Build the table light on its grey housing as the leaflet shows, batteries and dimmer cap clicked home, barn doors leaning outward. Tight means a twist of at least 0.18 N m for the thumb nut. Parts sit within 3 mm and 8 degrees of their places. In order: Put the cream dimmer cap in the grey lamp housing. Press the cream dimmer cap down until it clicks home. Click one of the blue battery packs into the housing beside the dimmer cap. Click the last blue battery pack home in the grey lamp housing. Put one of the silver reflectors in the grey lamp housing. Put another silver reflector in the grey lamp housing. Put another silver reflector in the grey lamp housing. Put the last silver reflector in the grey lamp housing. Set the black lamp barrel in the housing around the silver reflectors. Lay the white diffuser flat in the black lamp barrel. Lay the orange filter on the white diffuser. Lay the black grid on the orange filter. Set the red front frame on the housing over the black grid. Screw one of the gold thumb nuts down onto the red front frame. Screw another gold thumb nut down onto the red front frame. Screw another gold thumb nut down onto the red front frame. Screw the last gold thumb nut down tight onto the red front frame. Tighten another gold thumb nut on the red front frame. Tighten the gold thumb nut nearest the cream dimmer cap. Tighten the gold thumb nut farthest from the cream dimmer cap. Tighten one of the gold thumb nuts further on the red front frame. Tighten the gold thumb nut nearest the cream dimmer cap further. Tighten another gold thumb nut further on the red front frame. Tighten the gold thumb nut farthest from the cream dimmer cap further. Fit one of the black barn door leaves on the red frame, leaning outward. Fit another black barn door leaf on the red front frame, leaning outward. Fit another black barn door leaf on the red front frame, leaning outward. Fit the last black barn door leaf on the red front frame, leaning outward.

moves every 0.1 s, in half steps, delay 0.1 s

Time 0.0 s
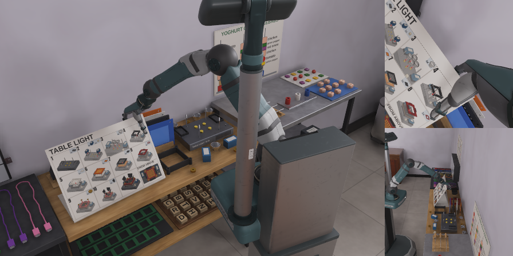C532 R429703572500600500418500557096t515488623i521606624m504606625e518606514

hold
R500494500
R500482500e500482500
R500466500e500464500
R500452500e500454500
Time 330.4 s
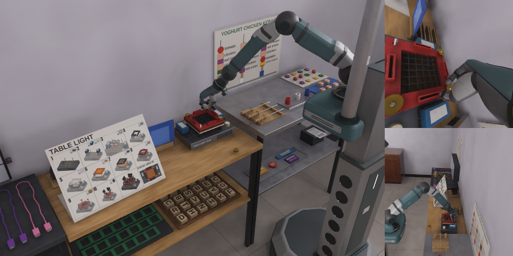C532 R510728654506599509404504527011t516530624i516568626m506543574e592610622

R516502544500508500500t499498500i499497500
R498500539i499494499
R473500521i500493499
R471500492500496500500i500498499
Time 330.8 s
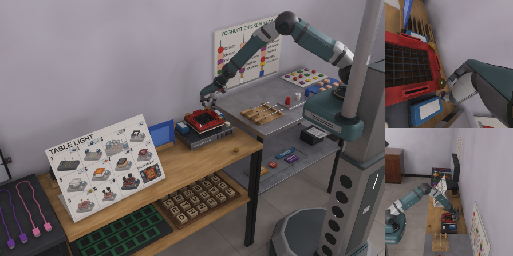C532 R510728661506599508405504530012t515528624i515566625m506543574e592611624

R482500470500494500500
R489498460500494500500i500501500
R488498462500494500500t504505500
R507500470t506507499
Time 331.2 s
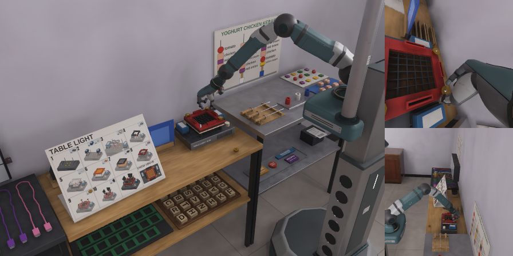C532 R506728655506599509404504526016t514523625i515565625m506543574e590613621

R531500485t504507499
R533500506500502500500t501502500
R517500527500506500500t499499500
R514502539500508500500
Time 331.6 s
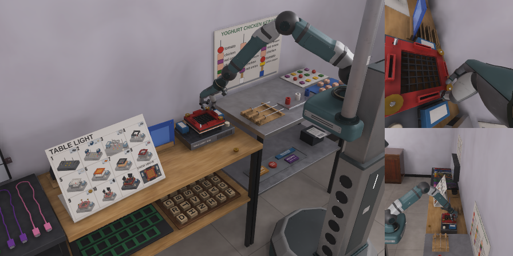C532 R510728653506599509404504526011t516530624i516568626m506543574e592610621

R515502541500508500500
R498500534i499493499
R473500521i500493499
R469500495501496498500i500498500
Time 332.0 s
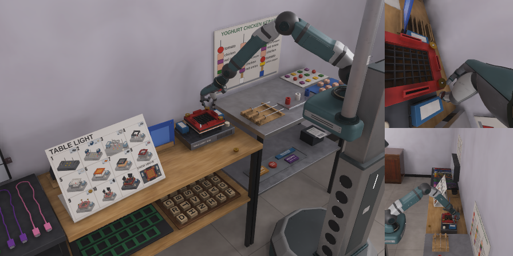C532 R510728661506599508405503530011t515528624i515566625m506543574e592611624

R483500473500494500500
R489498460500494500500i500501500
R489498460500494500500t504505500
R505500467t506507500
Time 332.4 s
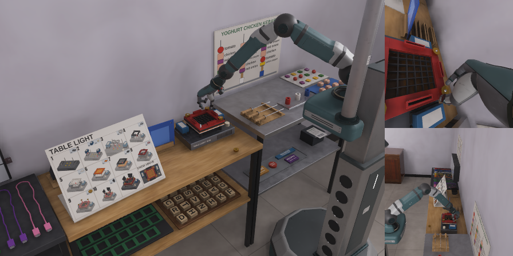C532 R507728656507599508404504526017t512522625i515565625m506543574e590613623

R531500485t504507499
R532500507500504500500t501502499
R517500527500506500500t499499500
R514502539500508500500
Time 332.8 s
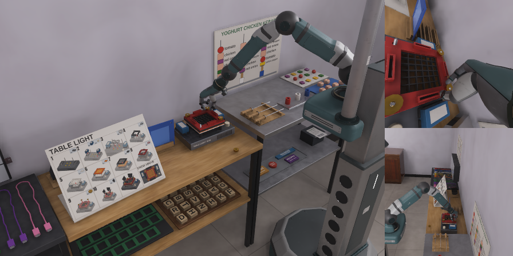C532 R510728654506599509404504527011t516530624i516569626m506543574e592610621

R515502541500508500500
R498500534i500493499
R473500521i500493499
R470500493501496498500i500498500
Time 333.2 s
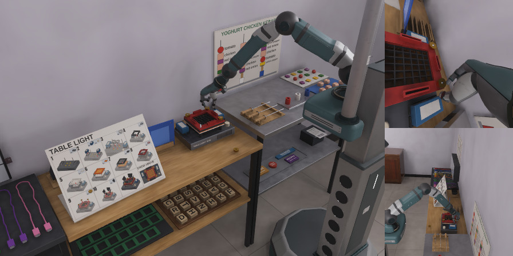C532 R510728661506599508405503530011t515528624i515566625m506543574e592611624

R483500473500494500500
R489498460500494500500i500501500
R489498460500494500500t504504499
R505500469t506507499
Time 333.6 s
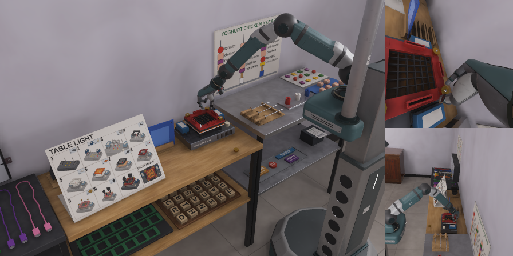C532 R507728656507599508404504527016t512523625i515565625m506543574e590613622

R531500485t504507499
R533500506500502500500t501502500
R517500527500506500500t499499500
R513502541500508500500
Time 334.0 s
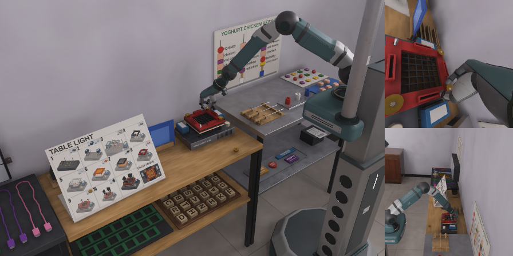C532 R510728653506599509404504526010t516530624i516568626m506543574e592610621

R516502544500508500500
R499500537i499493499
R472500518i500493499
R468500493500496500500i500498500
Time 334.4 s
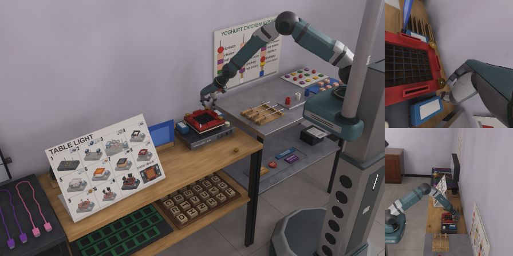C532 R510728661506599508405504530011t515528624i515566625m506543574e592611624

R484500471500494500500
R491498461500494500500i500501500
R488498462500494500500t504505500i500501500
R505500469t505507500
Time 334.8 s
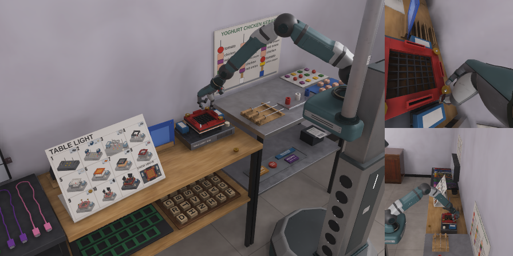C532 R507728656506599508404504527016t513523625i515565625m506543574e590613622

R529500484t503507499
R533500506500502500500t501502500
R518500528500506500500t500499500
R514502539500508500500
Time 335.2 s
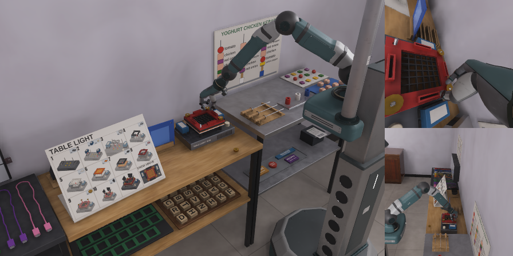C532 R510728653506599509404504526010t516530624i516568626m506543574e592610621

R514502543498508499500t499498500i499496499
R497500536i499493499
R472500523i500493499
R472502509i500498500
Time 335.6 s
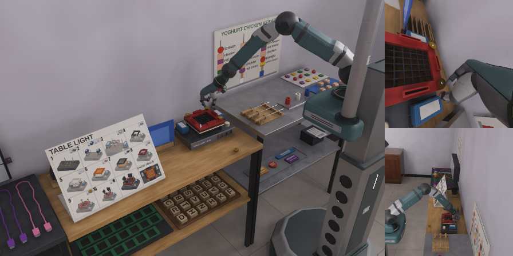C532 R510728661507599508405504530012t515528624i515566625m506543574e592611624

hold
Ri500501500
Rt501501500
R499500497
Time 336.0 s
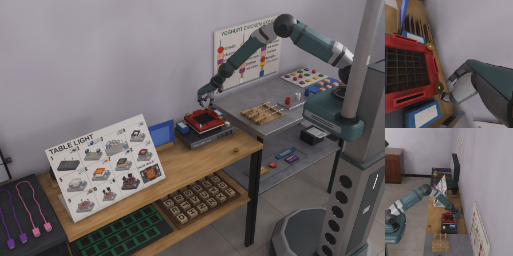C532 R508728662507599508405504530012t514527624i515565625m506543574e591614625

R496500485500496500500
R491500470500494500500
R486500461500492500500t504502500
R485500459500494500500t509504500
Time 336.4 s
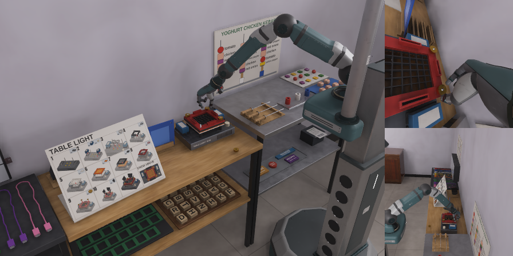C532 R507728657507599508404504527018t508521625i515566625m506543574e590614623

R505498467t510509499
R528500482t508511498
R531500505500502500500t501504499
R518500528500506500500t498499500
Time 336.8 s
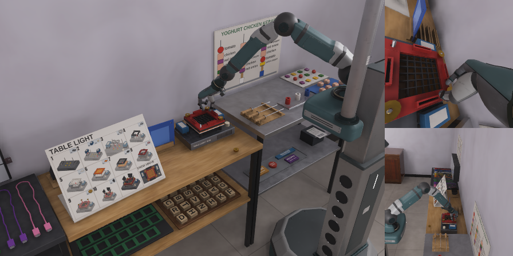C532 R509728653506599509403504526008t518531623i515566625m506543574e591611621

R511502540500508500500t497497501
R513502541500506500500
R496500533500504500500i500495499
R472500518
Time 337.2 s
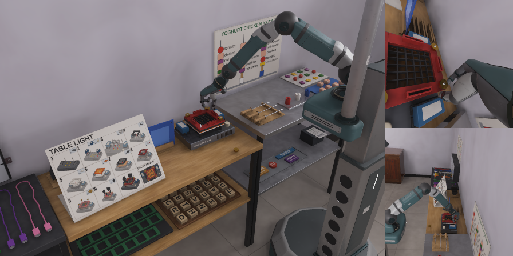C532 R511728660506599508405504530012t516528624i515567625m506543574e592611624

R470500493500496500500i500499500
R482500470500494500500
R489498460500494500500
R485498459500494500500t508504500
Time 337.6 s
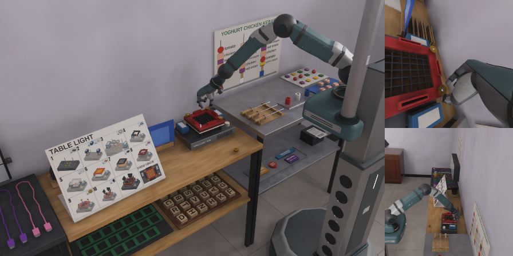C532 R507728658507599508404504528017t508523625i515566625m506543574e590614623

R489494469500494500500t510508499
R501492483t507511498
R508494492t502506499
R505494493t499500500
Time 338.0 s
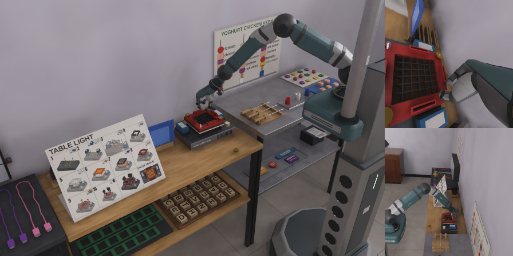C532 R506727653506599509403504525010t518530624i515567626m506543574e590612621

Rt498498501
R499500497
Rt498499500
Rt499492500i501509500
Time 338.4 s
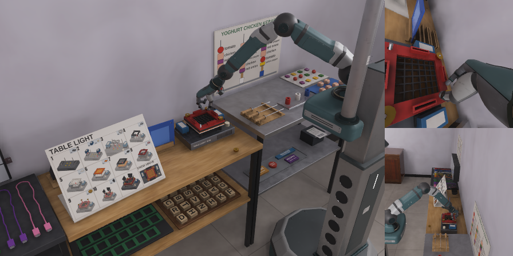C532 R506727653506599509403504525011t516528625i515565625m506543574e590612621

R499500497500500500500i501511500
Rt500494500i501512500
Ri500512501
Ri500512501
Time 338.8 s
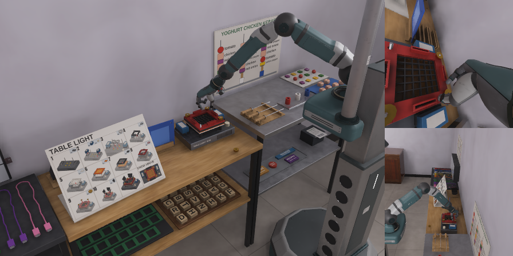C532 R507727653506599509403504525020t515521624i516568624m506543574e590612621

Ri500512502
R495498496i500513502
R495492496i500514502
R502480486
R516470468499498502500i500511501
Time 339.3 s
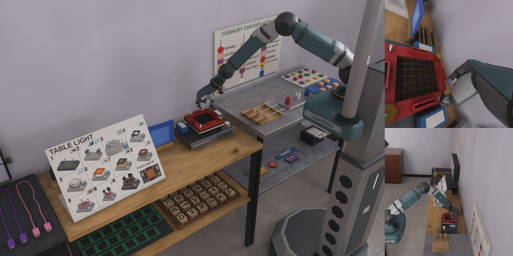C532 R507725653506599509403504525024t515521624i516577626m506543574e591611620

R537462446499496502500i499496500
R555462424497494501500i499492499
R563470407495494502500i500492499
R563480397495494502500
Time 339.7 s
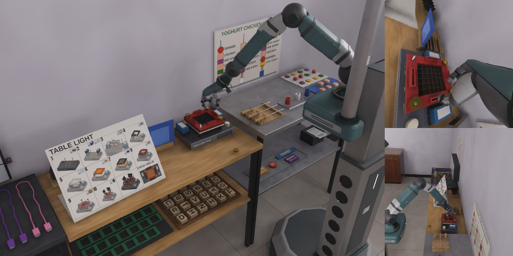C532 R515718640504600508402503522024t515520624i515576626m506543574e596601615

R560490393495492502500i500498500
R559498390495490502500
R557516396495490502500
R554538408495492502500
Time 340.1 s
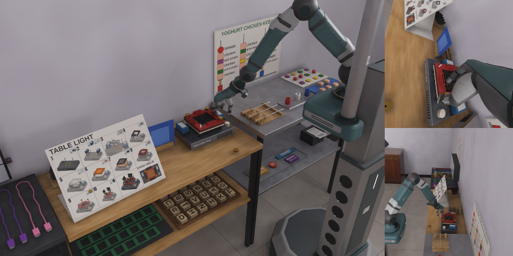C532 R529717616501600504401501515023t515520624i515573625m506543574e604590604

R550564421495492502500
R548586436496494500500
R541596450496496500500
R534596462497496501500
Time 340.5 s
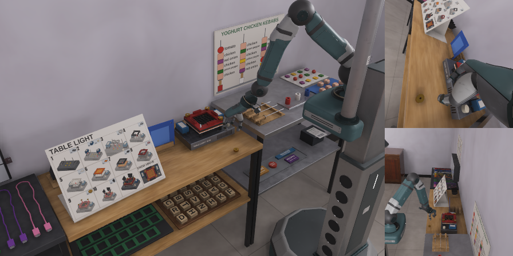C532 R539733602500600501401500510022t515521624i515573625m506543574e596597600

R522582475
R510556487
R502530495
R501512498500500500500
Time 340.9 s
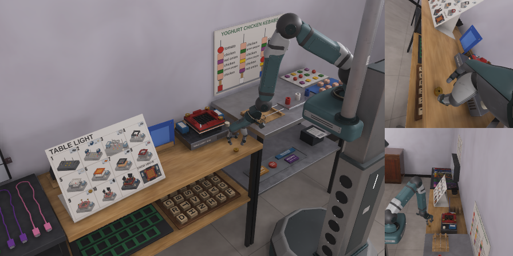C532 R542746599500600500400500509022t515521624i515573625m506543574e589606599

R500504500
hold
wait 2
R500510500
R500520500
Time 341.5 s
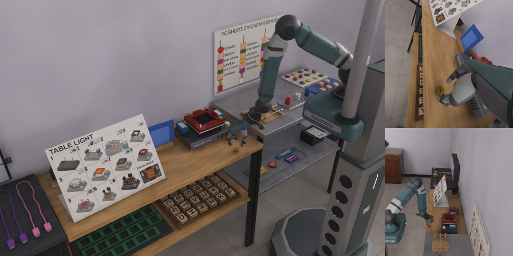C532 R542747599500600500400500509022t515521624i515573625m506543574e588608599

R499528502
R499530502
R500524500
R500518500
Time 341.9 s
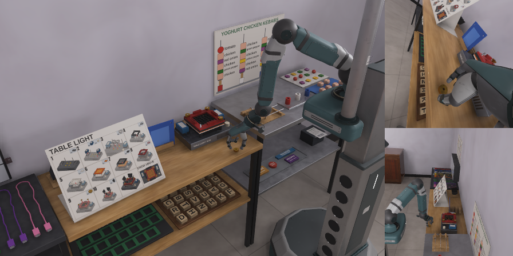C532 R542752599500600500400500509022t515521624i515573625m506543574e585612599

hold
hold
hold
Rt500505500i500495500
hold
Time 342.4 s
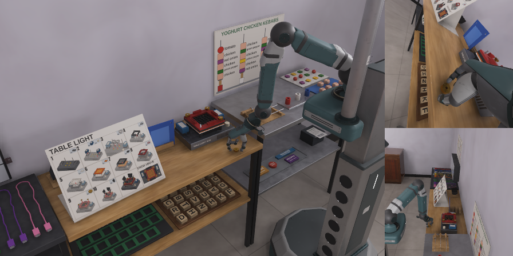C532 R542754599500600500400500509023t515520624i515573625m506543574e584615599

Rt500505500i500495500
Rt500504500i500495500
Rt500504500i500495500
Rt500504500i500494500
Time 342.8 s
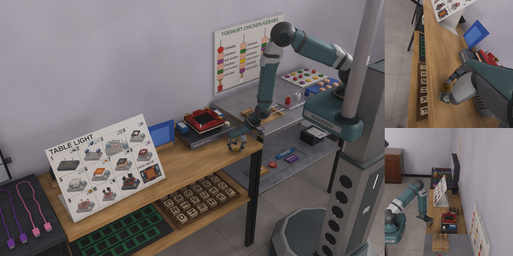C532 R542754599500600500400500509015t515526624i515568626m506543574e584615599

Rt500505500i501494500
Rt500502499i500496499
R502502501t500507498i501492497m500500499
Rt501512496i502488496m500500497
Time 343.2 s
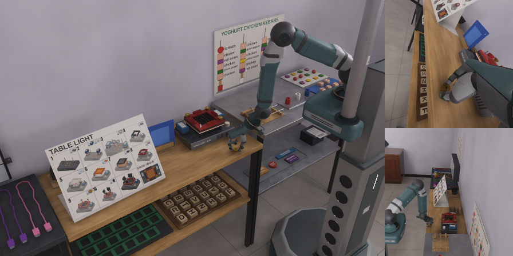C532 R542754599500600500400500509011t515528625i515565626m506543574e584614599

Rt501514496i502488496
Rm500500497
R500498500i502488497m500500497
R500492500m500500497
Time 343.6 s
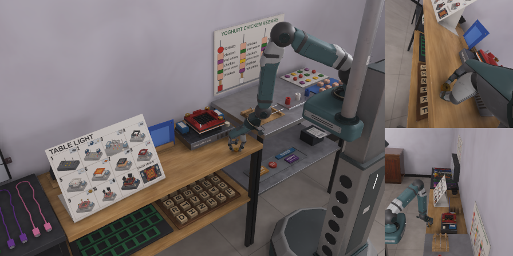C532 R542754599500600500400500509009t515529624i516564625m506543571e584615599

R496482500
R480462506t502512497i501487496m500500497
R461444514500502500500
R436430522500504500500t503512497m500500497
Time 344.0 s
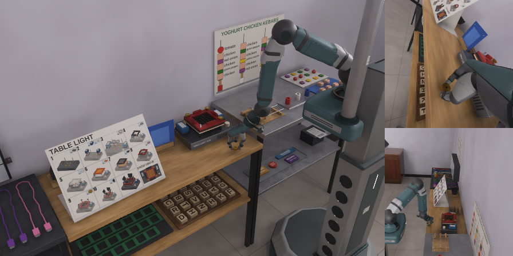C532 R539749600500600500400500509009t514529624i516564625m507544567e587609599

R415424528500504500500
R404420534500506500500i502488496m500501498
R402418540500506500500
R404420541500506500500
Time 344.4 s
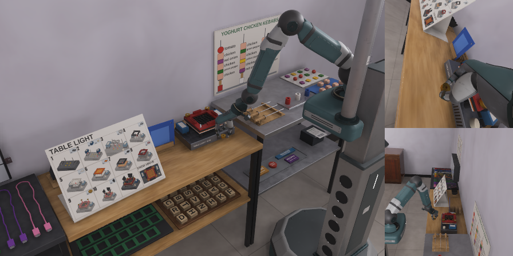C532 R524735605500600500401500512009t516529624i515563625m507544564e591603601

R406426540
R421450535502504501500
R440478528499504502500
R466504518
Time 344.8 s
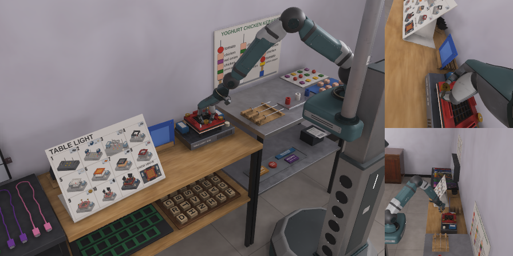C532 R505721613500600500401500515010t516529624i516563625m507545564e592602603

R485516509
R497514503
R500506500
hold
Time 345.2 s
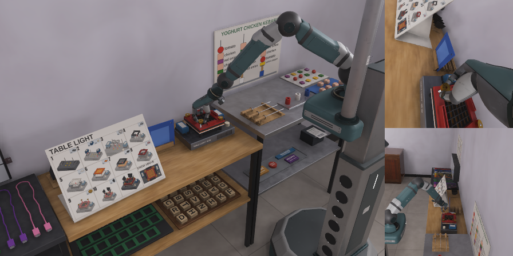C532 R500722615500600500401500517010t516529624i516563625m507545564e589606604

hold
R500500500500500500500
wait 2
R499510502
R498522504501500498500
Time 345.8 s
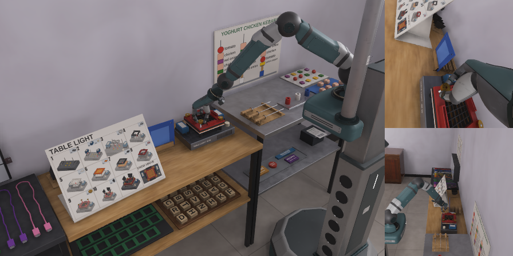C532 R500723615500600500401500517010t516529624i516563625m507545564e589606604

R498526504
R499522502
R500518500
hold
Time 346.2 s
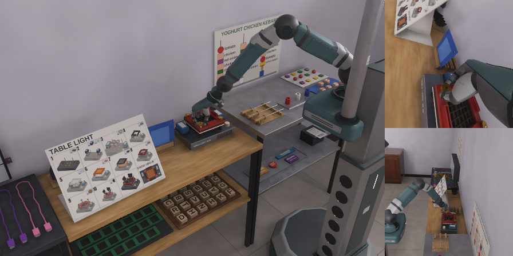C532 R500727616501600500401501517010t516529624i516563625m507545564e587609605

R503500499500500500500
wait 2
Rt502509498i501491498m500500499
Rt500503499i500497499
R500500496t500499500i500501500m500500501
R499500482501498507500m500500501
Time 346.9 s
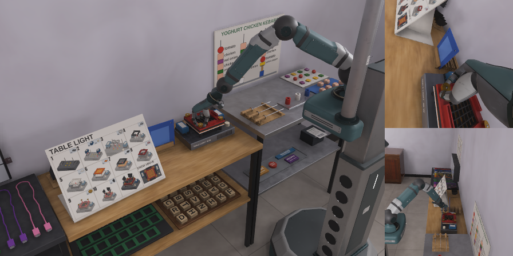C532 R500728616501600500401501517010t516529624i515564625m507545563e587610605

R501498468503494514500
R511496470
R522498485m500499504
R516500514500502500500t500499500m500499507
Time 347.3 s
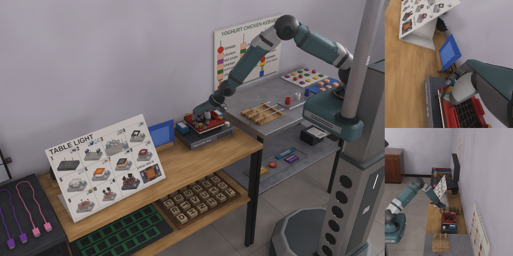C532 R500728611494600501401494514011t515528624i516565625m507545564e587609602

R504500535500506500500
R506500546500508500500i499501500m500501504
R512500551500510500500m500500503
R491500540i499493499
